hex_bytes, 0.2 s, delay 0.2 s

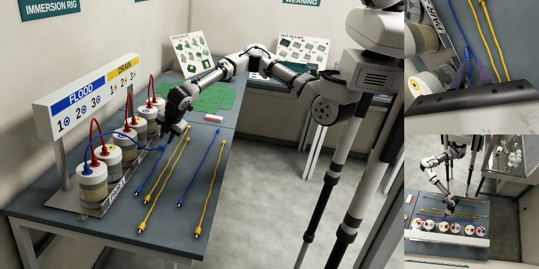R -94 588 1025, -21 92 34, 86 34 -38, 28. Camera 668, 4 48 88, 100 -8 0

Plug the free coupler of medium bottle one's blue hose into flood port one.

7FC7DC84A800800800BF9
